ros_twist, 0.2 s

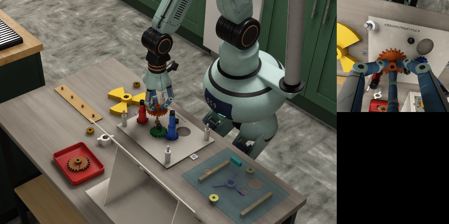R 326 -3 75, -1 0 -100, 34 94 0, 16, tips 0 -18 145, 13 8 145, -13 8 145. Base. Camera 1171 1030 1115, -51 -59 -63, -77 64 2

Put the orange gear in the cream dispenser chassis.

twist: {linear: {x: 0.000, y: 0.000, z: -0.021}, angular: {x: 0.00, y: 0.00, z: -0.44}}
gripper: {position: 0.002}
thumb: {thumb_x: 0.000, thumb_y: 0.000, thumb_z: 0.000}
index: {index_x: 0.000, index_y: 0.000, index_z: 0.000}
middle: {middle_x: 0.000, middle_y: 0.000, middle_z: 0.000}
cmd_vel: {linear: {x: 0.000, y: 0.000}, angular: {z: 0.00}}
